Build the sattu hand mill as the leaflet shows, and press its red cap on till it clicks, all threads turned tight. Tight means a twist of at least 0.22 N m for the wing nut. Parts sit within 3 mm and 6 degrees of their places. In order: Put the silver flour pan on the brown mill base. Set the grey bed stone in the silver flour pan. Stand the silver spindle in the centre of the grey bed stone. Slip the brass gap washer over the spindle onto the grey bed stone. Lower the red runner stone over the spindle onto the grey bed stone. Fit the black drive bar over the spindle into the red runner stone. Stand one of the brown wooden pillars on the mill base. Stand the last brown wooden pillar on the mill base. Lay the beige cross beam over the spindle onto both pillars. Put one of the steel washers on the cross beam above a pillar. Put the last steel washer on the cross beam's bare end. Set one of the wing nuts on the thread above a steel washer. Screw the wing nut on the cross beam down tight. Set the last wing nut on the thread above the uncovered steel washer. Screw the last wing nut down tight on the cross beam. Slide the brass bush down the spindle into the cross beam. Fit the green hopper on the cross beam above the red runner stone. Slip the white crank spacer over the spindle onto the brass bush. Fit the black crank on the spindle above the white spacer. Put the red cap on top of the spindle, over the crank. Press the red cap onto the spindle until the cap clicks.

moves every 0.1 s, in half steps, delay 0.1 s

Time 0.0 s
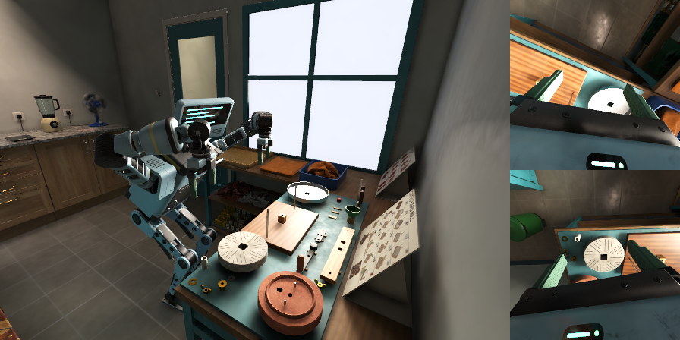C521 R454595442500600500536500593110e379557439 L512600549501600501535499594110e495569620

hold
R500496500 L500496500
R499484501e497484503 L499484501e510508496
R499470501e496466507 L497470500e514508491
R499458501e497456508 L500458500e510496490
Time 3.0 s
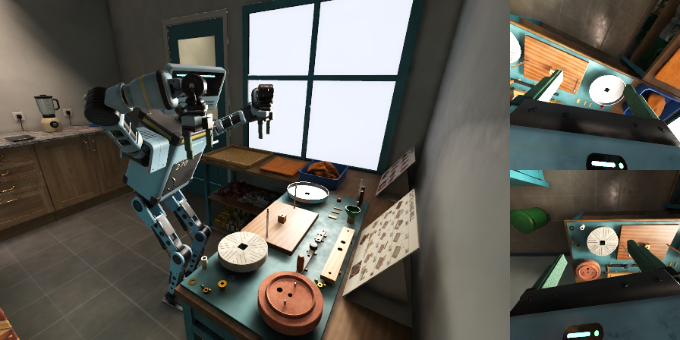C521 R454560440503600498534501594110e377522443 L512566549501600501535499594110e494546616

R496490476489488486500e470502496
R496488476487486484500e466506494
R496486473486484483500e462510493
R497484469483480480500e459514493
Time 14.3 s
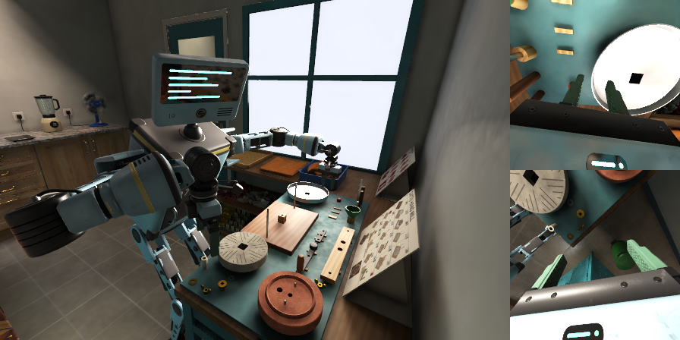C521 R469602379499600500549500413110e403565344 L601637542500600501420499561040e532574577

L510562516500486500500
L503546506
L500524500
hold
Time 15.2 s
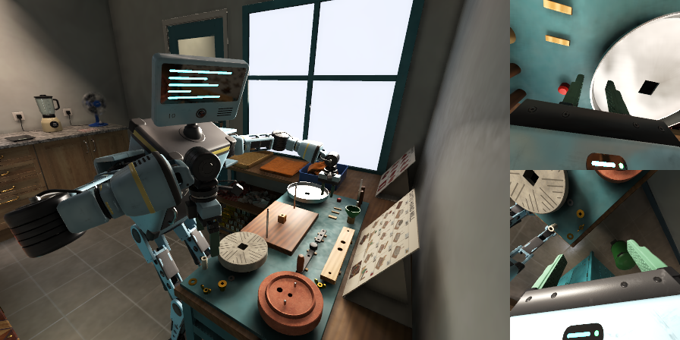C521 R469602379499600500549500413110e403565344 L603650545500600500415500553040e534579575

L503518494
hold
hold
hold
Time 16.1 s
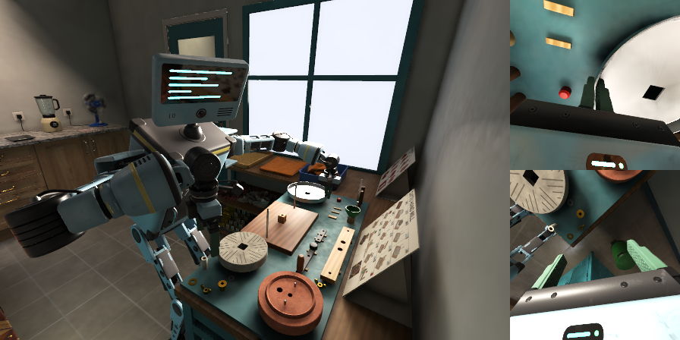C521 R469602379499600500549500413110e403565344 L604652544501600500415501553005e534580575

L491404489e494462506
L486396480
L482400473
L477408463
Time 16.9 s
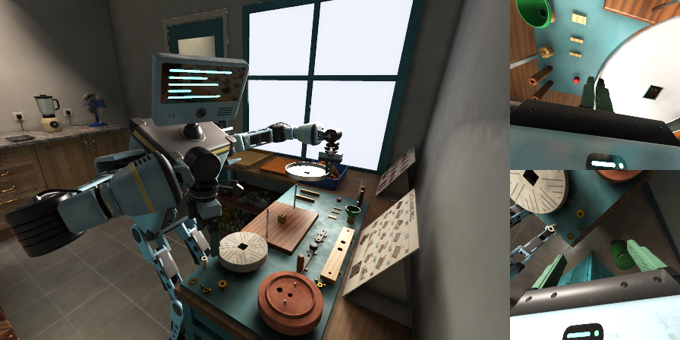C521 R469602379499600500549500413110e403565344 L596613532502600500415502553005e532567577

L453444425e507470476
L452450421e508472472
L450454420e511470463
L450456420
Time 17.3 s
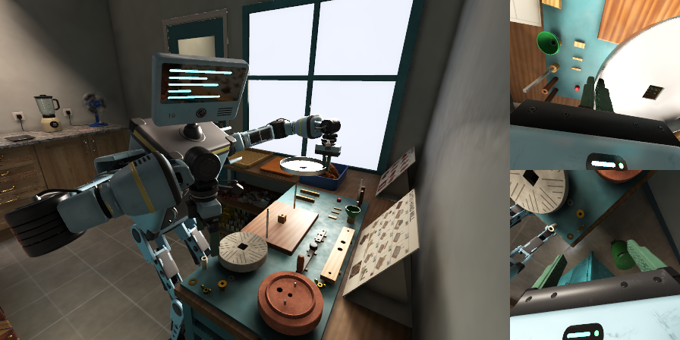C521 R469602379499600500549500413110e403565344 L586600516502600500415502553005e534561572

L449454421
L449454421
L449460418
L449468415e508468443
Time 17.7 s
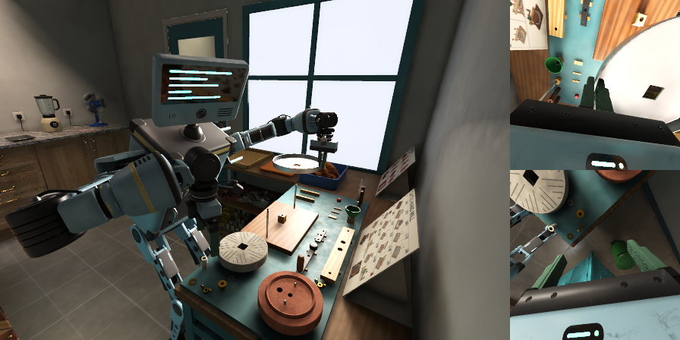C521 R469602379499600500549500413110e403565344 L576592501502600500415502553005e536555563

L447482417e507470442
L447508420
L453536425
L466566444
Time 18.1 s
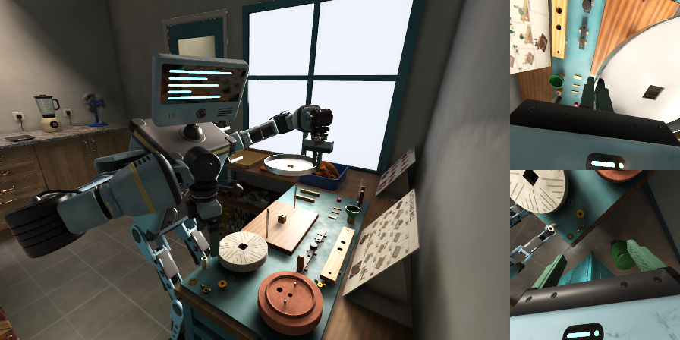C521 R469602379499600500549500413110e403565344 L564588480502600500415502553005e538550551

L477586463
L489598483e513536490
L494600494e510536499
L497600500e510540499
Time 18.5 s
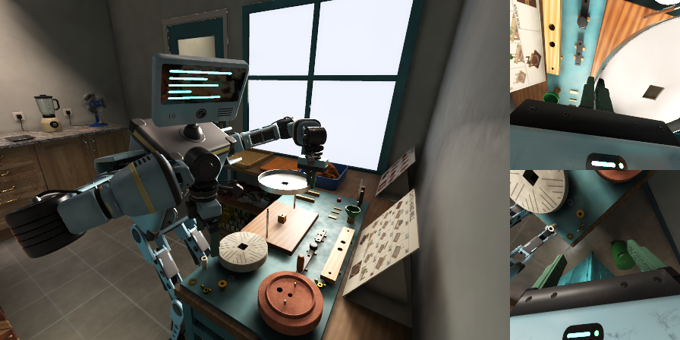C521 R469602379499600500549500413110e403565344 L558606470503600500415502553005e541556546

L499600501e510542496
L500598500e510540496
L499594501e507542493
L499576501e506534491
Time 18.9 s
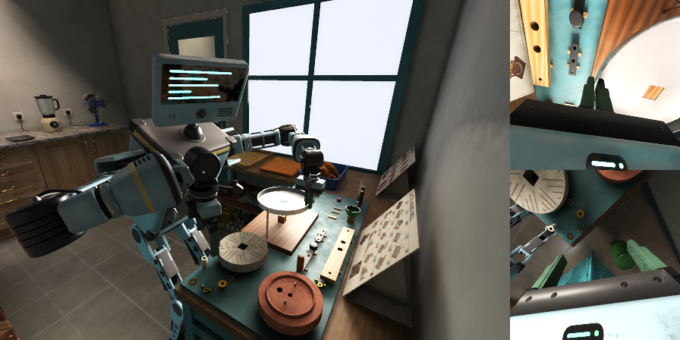C521 R469602379499600500549500413110e403565344 L558628470502600500415502553005e543565546

L499554501e503522494
L499526501e501510496
hold
hold
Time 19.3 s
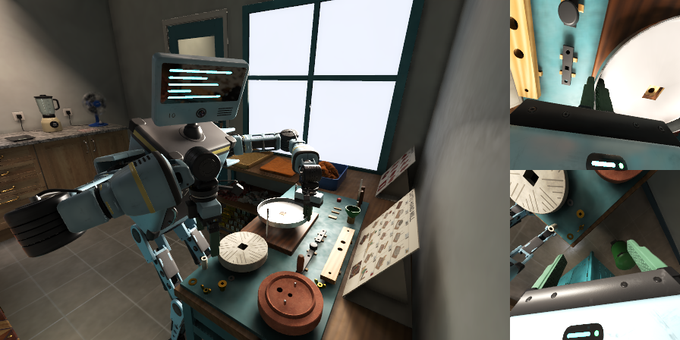C521 R469602379499600500549500413110e403565344 L558641470502600500415502553005e544571545

hold
L499506501
L499514501504500504500
L499524501
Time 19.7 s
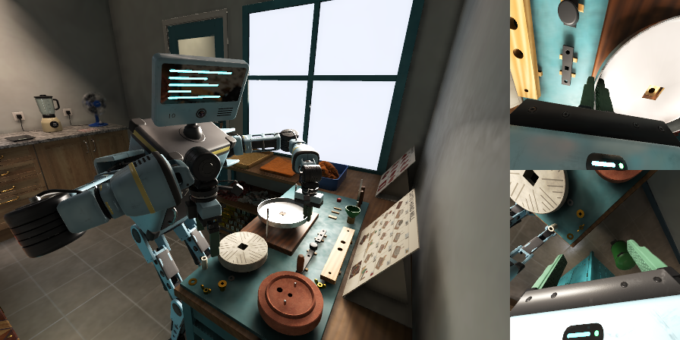C521 R469602379499600500549500413110e403565344 L558642470502600500415502553005e544571545

L500528500
L500528500
L500522500
L500520500
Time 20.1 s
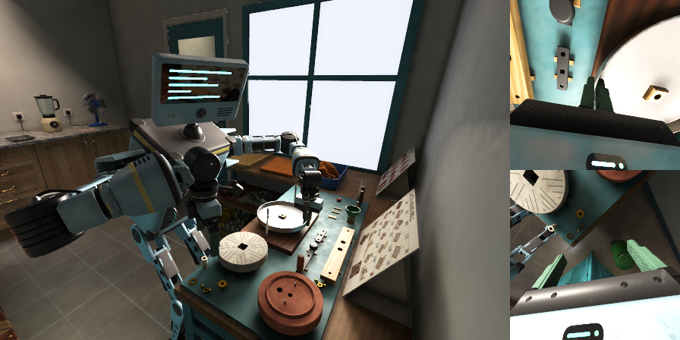C521 R469602379499600500549500413110e403565344 L558648470501600501415500553005e544574543

L500520500
L500512500
hold
hold
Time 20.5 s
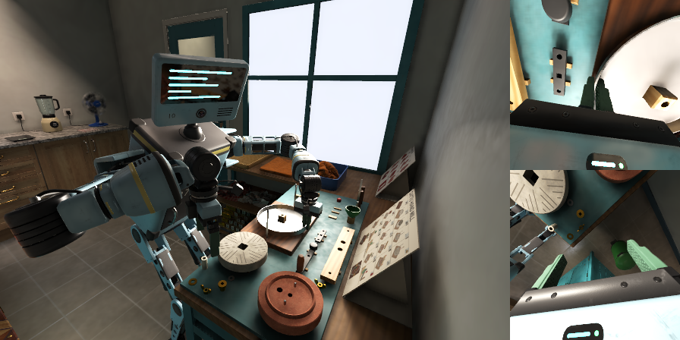C521 R469602379499600500549500413110e403565344 L558652470501600501415500553005e544576543

L500500500499500499519
hold
hold
hold
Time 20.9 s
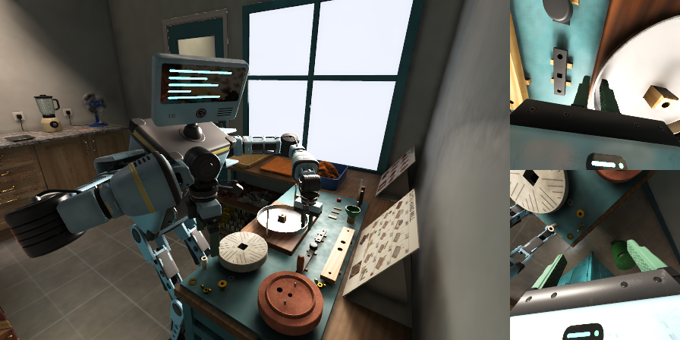C521 R469602379499600500549500413110e403565344 L559652470502600500415501553024e544576543

R501502501500500500487 L500496500
R513510513501502496500 L500478500
R528520525504504490465 L499456499500502500497
R543532537508506486500 L494432497497508503500
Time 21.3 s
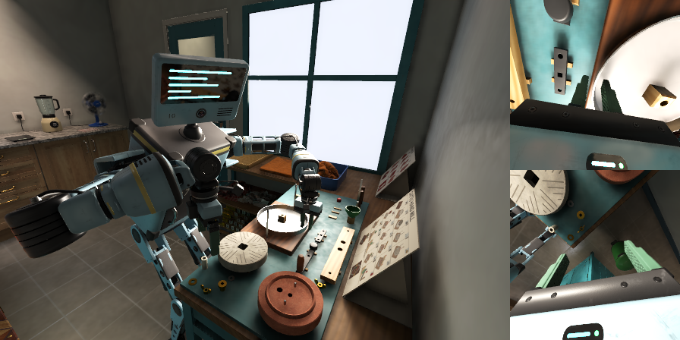C521 R470603380500600501548500412097e403566344 L558650470501600500415501553024e544575543

R551542545510508482466 L489416497493514507494e494460520
R555546549508510480500 L479408496490516507500
R555548549508510480466 L465410493490518507497
R555550547510510479500 L449416489492520509500
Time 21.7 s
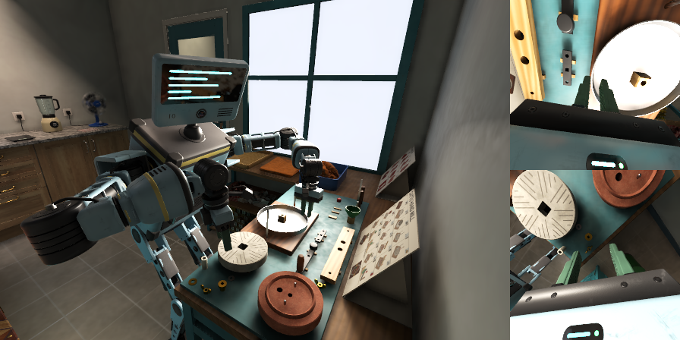C521 R481611389513599506543500410049e409570345 L556633469498600496420501560017e543568547

R552556544510510479465e523528503 L433428487492520509497
R547562541507510479500 L421442486490518510500
R543564537507508479500 L411456485492518511500
R535568530507508479500 L404474483493518510500
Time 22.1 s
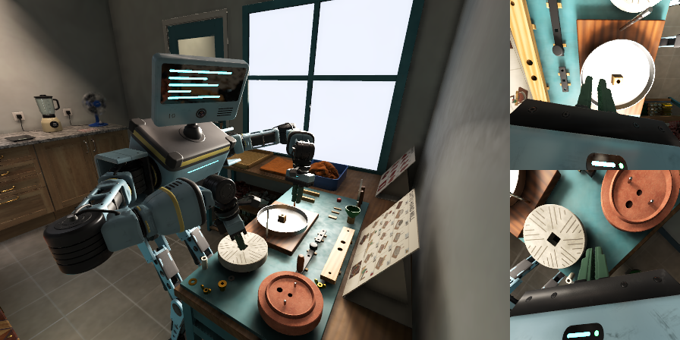C521 R492624399529595511536500407000e416577346 L541616467490599489430501572011e542563550

R528570523507510479500 L401486481493518510496
R517556511506508483500 L400494482492518511500e501494484
R508538503503504489500 L398500483493520513500e503496477
R503520500e494508500 L398506483494520511500e501500467
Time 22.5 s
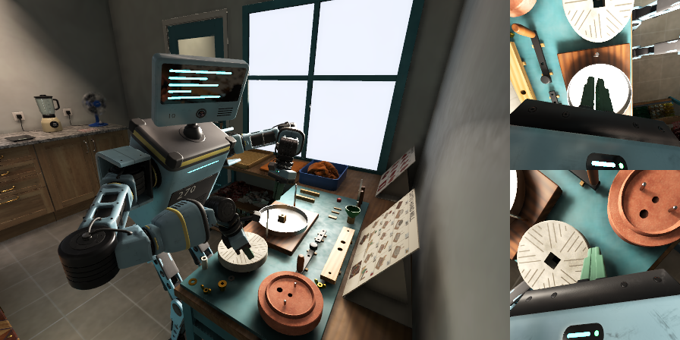C521 R498638405543589513530500405000e417587346 L520613463481597485441501581005e542561547

R500506500 L401514483494518511495
L404526483494518511500
L408540485493518513500
L419554488493518513500
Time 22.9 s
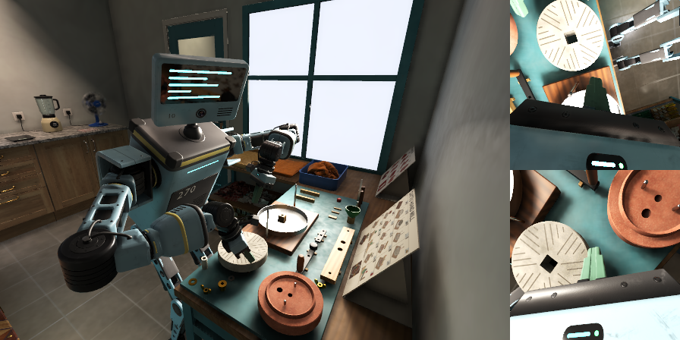C521 R499640405545588513529500404000e416588346 L498616459471595485453500589000e543563539

L435568492494518511500e504540459
L455576494496518510500
L472576497496516510500
L486560497497512508500
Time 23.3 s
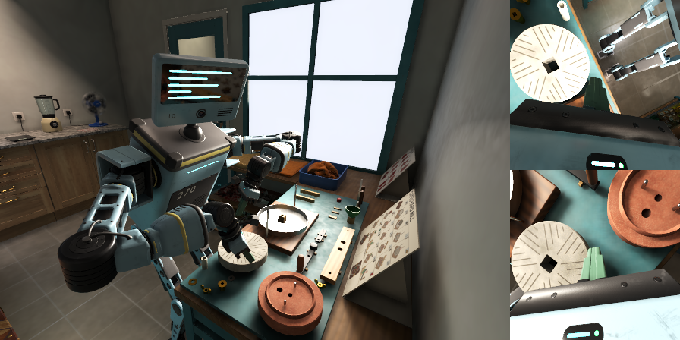C521 R499640405545588513529500404000e416588346 L483631457462591486466500594000e545572530

L496540499499508504500
L500518500
L500506500499500501500
hold
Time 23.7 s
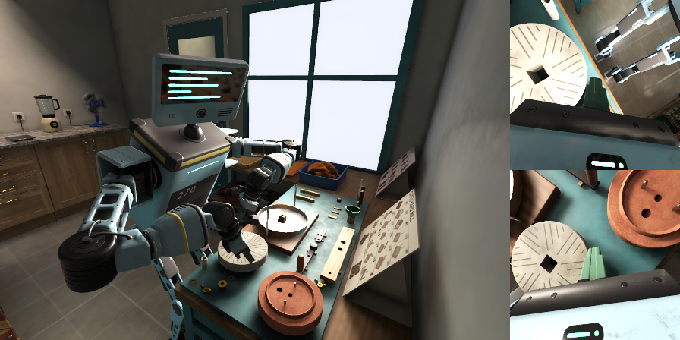C521 R499640405545588513529500404000e416588346 L481640457457589488473500596000e545579528

hold
R500518500501502499500 L500512503
R500534497503504500500 L500528503501500501500
R499542499501504501500 L500536503
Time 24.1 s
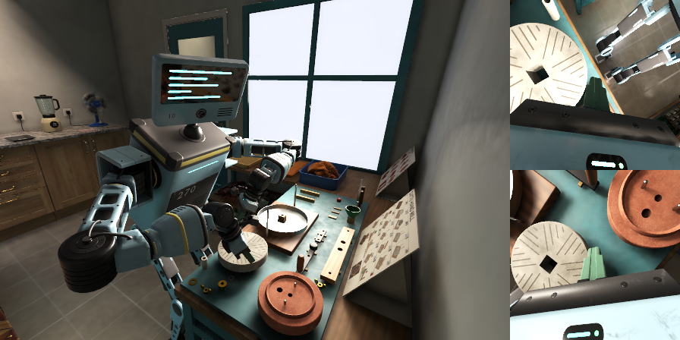C521 R499642405545588513529500404000e416589346 L481641457456589487472501596000e545580529

R500538503 L501536499
R497524508 L503524494499500499500
R496508513503498500500 L506508486496498499500e500498494
R494500517506496500500 L504500482496498499500
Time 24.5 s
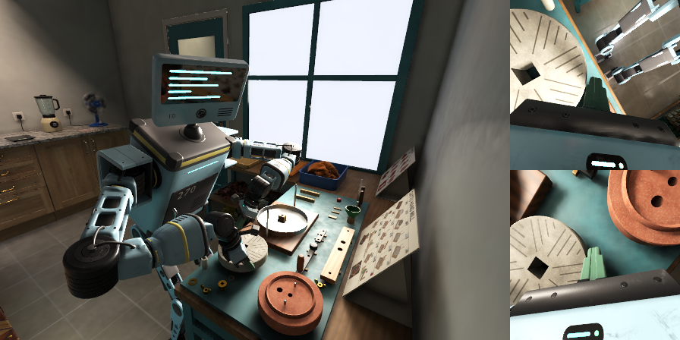C521 R498649405545588513527501404000e416593347 L481648456456589487472500596000e545585528

R496498518504498501500 L504500482496498499500
R496498518504498501500 L504500482
hold
hold
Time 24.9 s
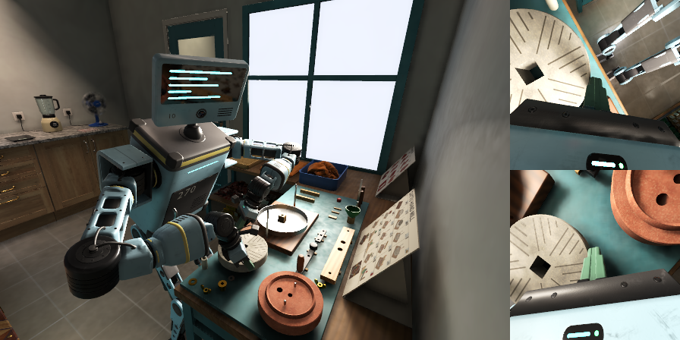C521 R498650406545588514527501404000e416594347 L482648455456589487472500596000e545584528

R496486518 L504486482
R496472518 L504472482
R497452520e504474496 L504454482
R496442521e504466496 L504442484
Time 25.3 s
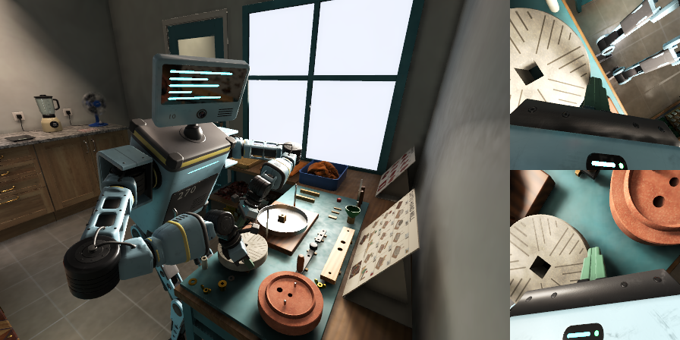C521 R498647406544589514527501404000e416593347 L482646455456589487472500596000e545583527

R496430521 L504428484
R496416521 L506414483
R496404521 L507402484e497444506
R497396525 L508394489
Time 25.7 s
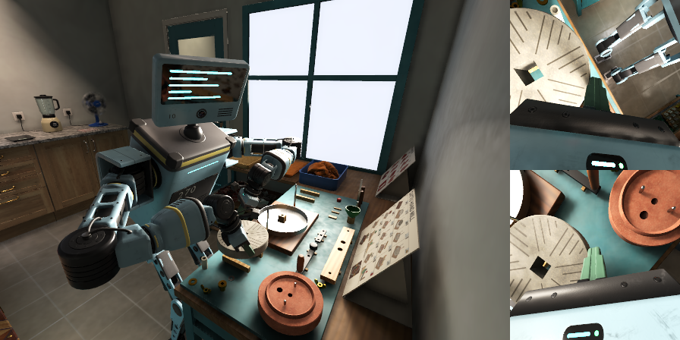C521 R498633406544589513527501404000e417586346 L481632455456589488472499596000e545577528

R506392534507496499500 L516392496
R513396544e533446510 L521396504
R523404554 L531402517
R530412566 L540410528
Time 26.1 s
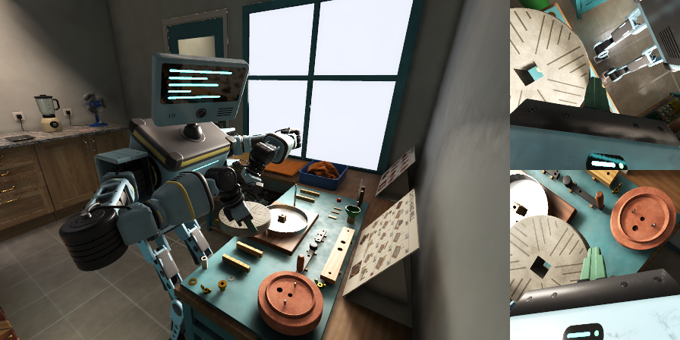C521 R501612409544589514527501404000e421575347 L484611458456589488472500596000e544566533

R540426579 L550426541
R548440588 L557440551
R553456595 L562456556e482496592
R554468599e581472558 L564470561
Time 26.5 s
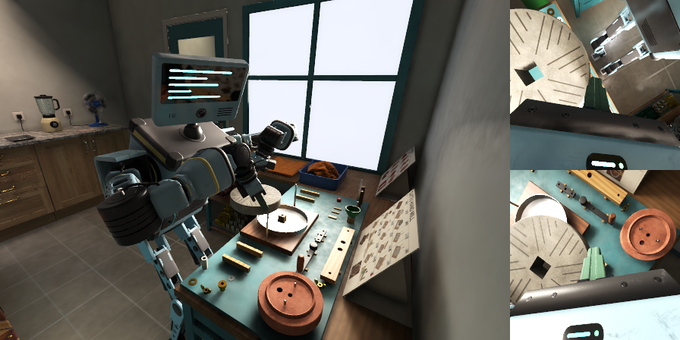C521 R512600422544589513527501404000e436566355 L494599471456589488472500596000e542563548

R553480600508496500500 L565482562
R553488600 L565490562
R553500600 L565502562
R551510599 L562512559
